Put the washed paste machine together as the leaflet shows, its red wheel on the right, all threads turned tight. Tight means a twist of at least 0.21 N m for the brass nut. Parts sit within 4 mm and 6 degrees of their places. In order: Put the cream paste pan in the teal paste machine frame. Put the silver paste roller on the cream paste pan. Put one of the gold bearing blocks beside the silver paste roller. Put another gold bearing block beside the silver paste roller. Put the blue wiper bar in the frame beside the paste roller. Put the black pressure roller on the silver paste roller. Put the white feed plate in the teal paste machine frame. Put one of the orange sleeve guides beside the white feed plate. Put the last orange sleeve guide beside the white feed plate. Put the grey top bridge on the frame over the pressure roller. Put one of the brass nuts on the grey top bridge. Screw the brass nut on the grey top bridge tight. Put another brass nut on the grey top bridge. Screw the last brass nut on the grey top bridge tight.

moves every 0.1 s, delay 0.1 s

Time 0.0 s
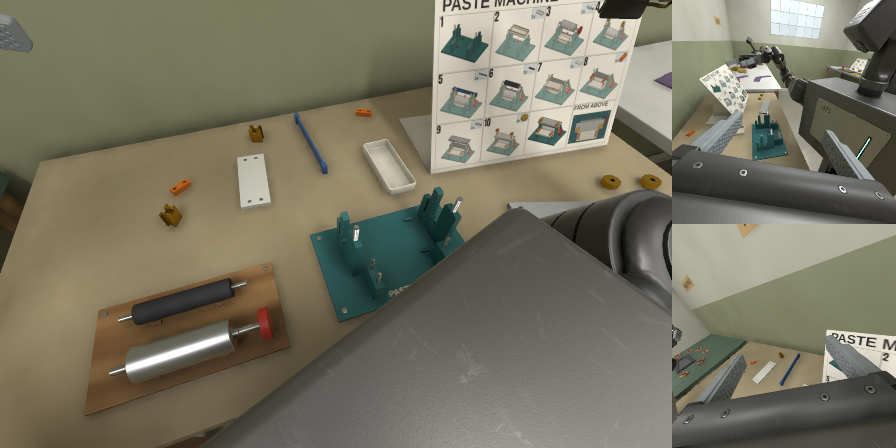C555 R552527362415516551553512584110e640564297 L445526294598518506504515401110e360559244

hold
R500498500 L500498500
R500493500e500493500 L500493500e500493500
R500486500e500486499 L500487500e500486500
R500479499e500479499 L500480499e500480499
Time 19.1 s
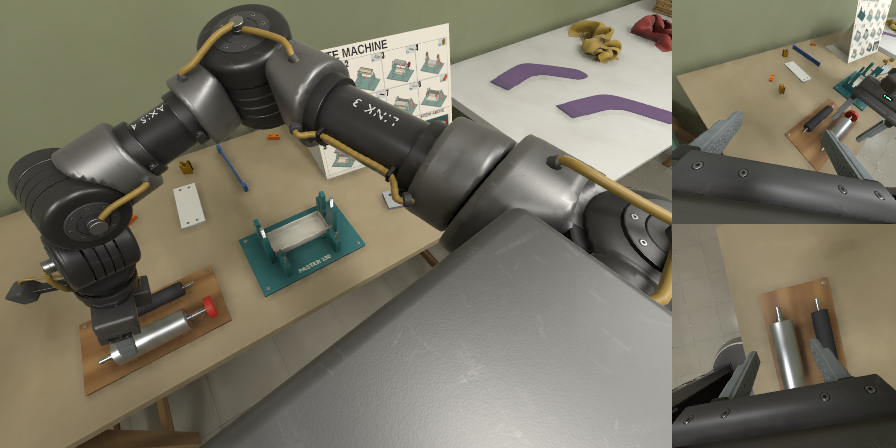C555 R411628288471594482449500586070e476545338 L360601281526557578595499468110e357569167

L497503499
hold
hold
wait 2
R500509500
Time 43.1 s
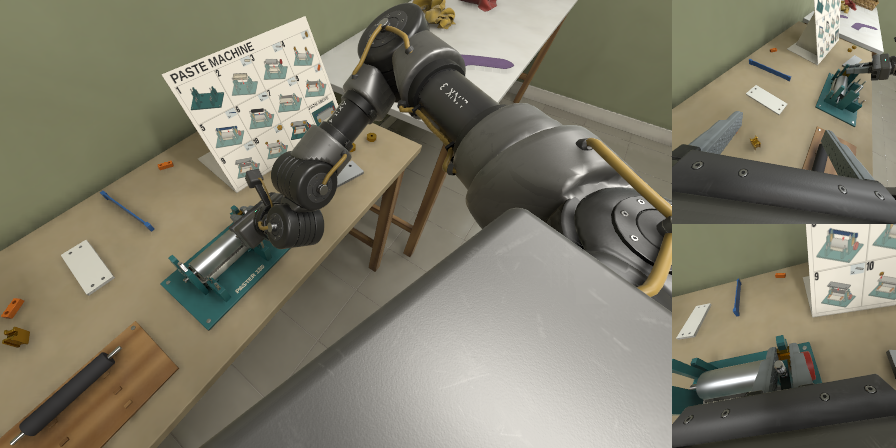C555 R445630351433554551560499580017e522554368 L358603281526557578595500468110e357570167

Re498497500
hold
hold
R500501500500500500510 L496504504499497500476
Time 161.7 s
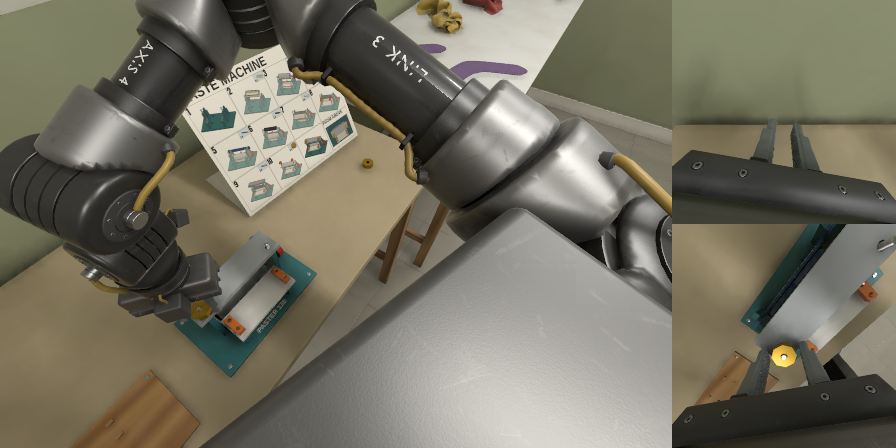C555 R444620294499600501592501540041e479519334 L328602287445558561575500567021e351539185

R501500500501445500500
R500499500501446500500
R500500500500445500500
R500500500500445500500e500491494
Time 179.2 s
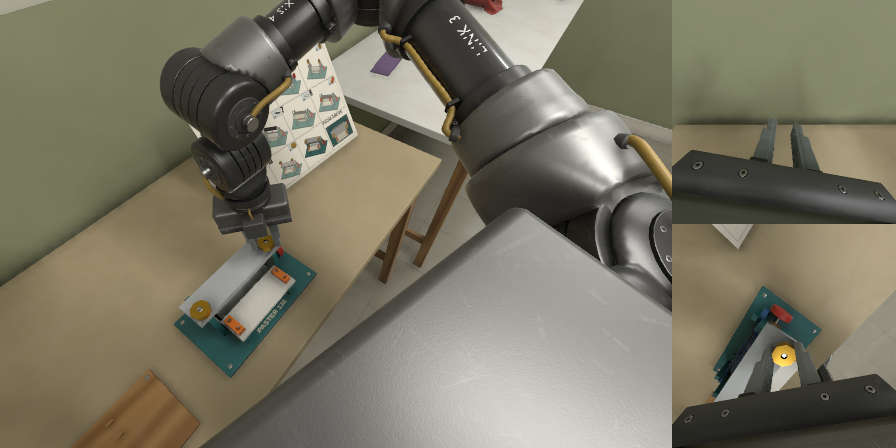C555 R466619325501600501599499513029e509524359 L328602287445558561575500567021e351539185

R499500500501556501500
R499500500501556501500e501504502
R499500500501557501500e501500501
R498500500501556502500e499491497
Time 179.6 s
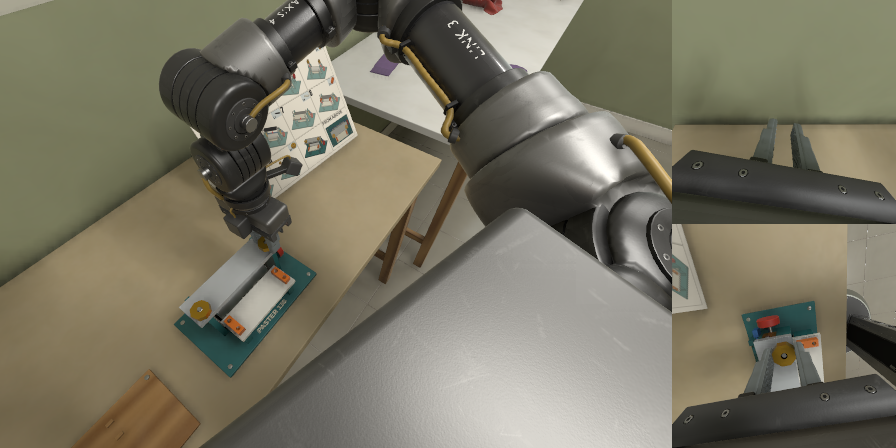C555 R466619325501600501584500446029e509526360 L328602287445558561575500567021e351539185

R498500501501557502500e499490496
R498500501501557501500
R498500501501556501500
R498500501501553501500
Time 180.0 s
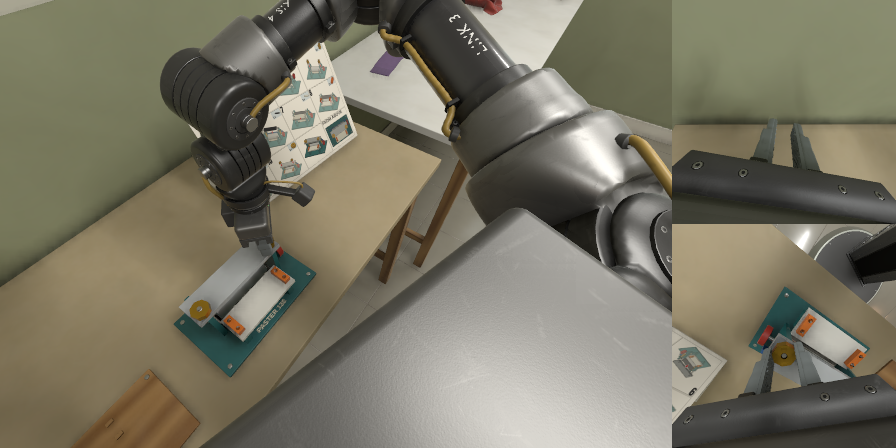C555 R466619325501600500510500401029e509524360 L328602287445557561575500567021e351539185

R498500501501535501500e500499500
R498500501502514501500
hold
R498500501501500501500
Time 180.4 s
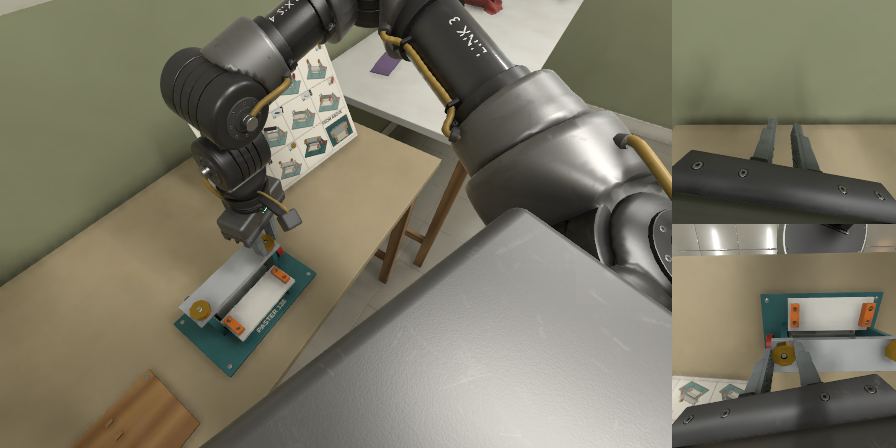C555 R466619325501600500460500408029e509524360 L328602287445557561575500567021e351539185

hold
hold
R500500500500500500500
hold
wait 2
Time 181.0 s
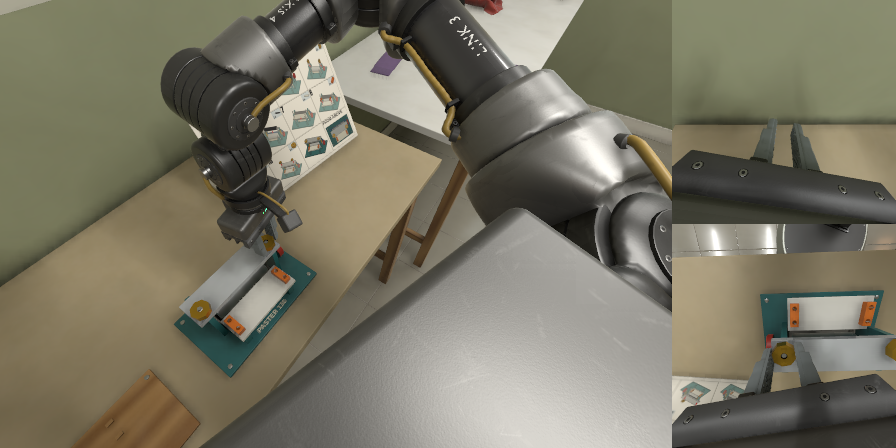C555 R466619325501600500460501409029e509524360 L328602287445558561575500567021e351539185

R500500500500500500500
hold
hold
hold
R500500500500500500512
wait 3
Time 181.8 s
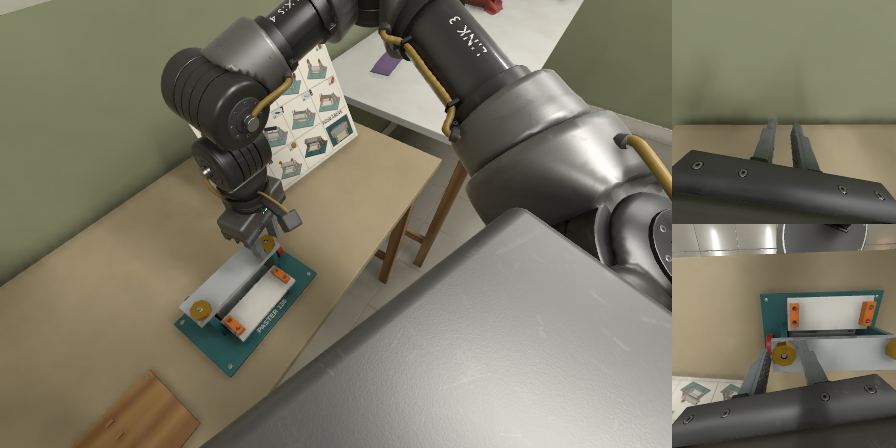C555 R466619325501600500459501409041e509524360 L328602287445558561575500567021e351539185

R500500500500495500500
R500500501501475500500
R499500501501456500500
R499500501500446500500e499495498
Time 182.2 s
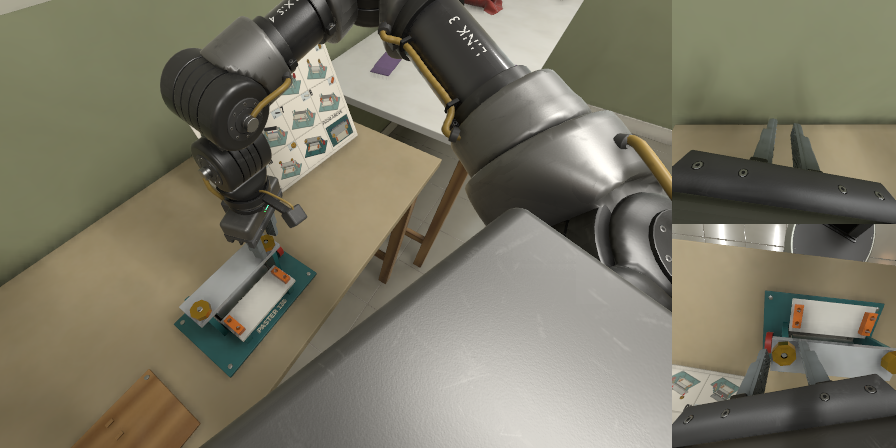C555 R466619325501600501481501402041e509524360 L328602287445558561575500567021e351539185

R499500500500445500500
R500500500500445500500
R500500500500444499500
R500499500500445499500e499494497
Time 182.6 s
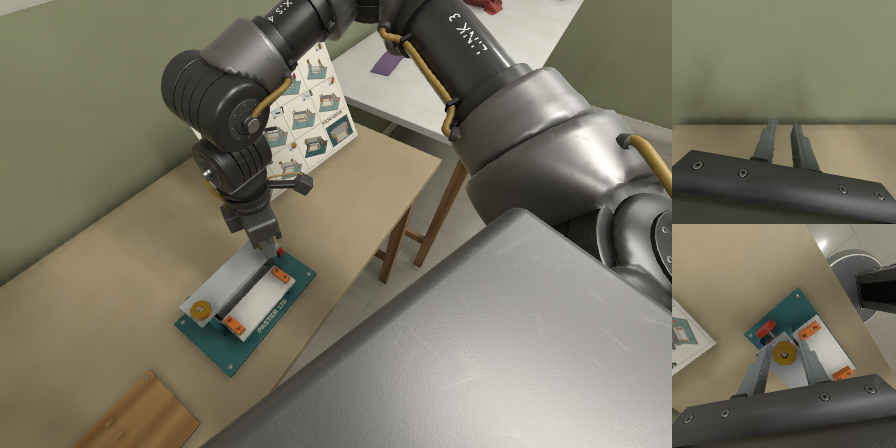C555 R466619325500600501556501417041e509523359 L328602287445558561575500567021e351539185

R500499500500445499500
R501500500500445499500
R501500500500445500500
R500500500500445500500e500496499
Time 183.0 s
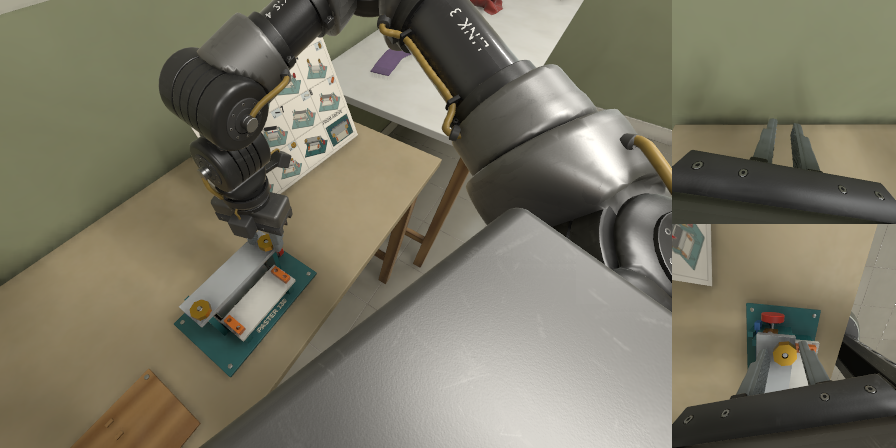C555 R466619325501600501598500480041e508521358 L328602287445558561575500567021e351539185

R500500500500445499500
R500500500500446499500e498493497
R500500500499446499500
R500499500499444500500
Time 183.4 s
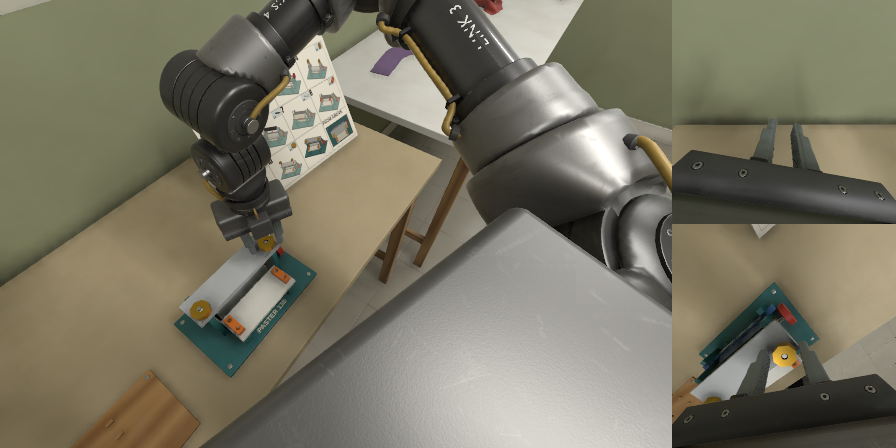C555 R466619325501600501583499555041e508520357 L328602287445558561575500567021e351539185

R500500500500445500500
R501500501500445500500e499493496
R501500500500444499500
R500499499500444499500
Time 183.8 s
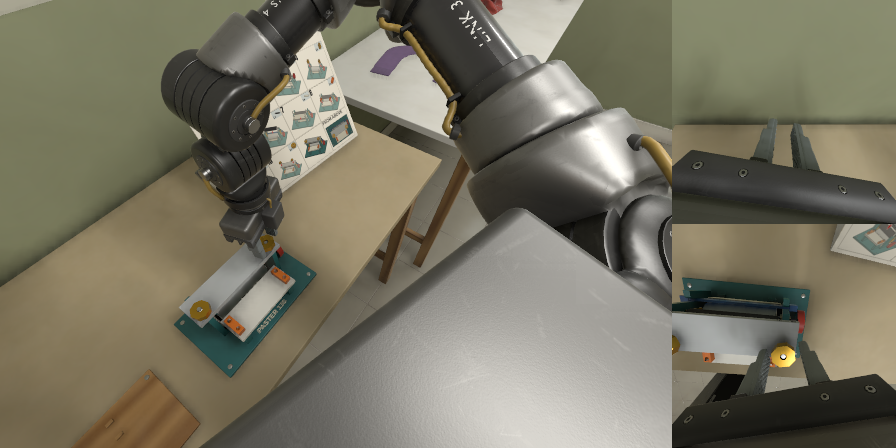C555 R466619325500600501520499598041e507518356 L328602287445558561575500567021e351539185

R500500500500445500500
R500500500500445500500
R500500500500445499500e498495497
R500500500500445499500
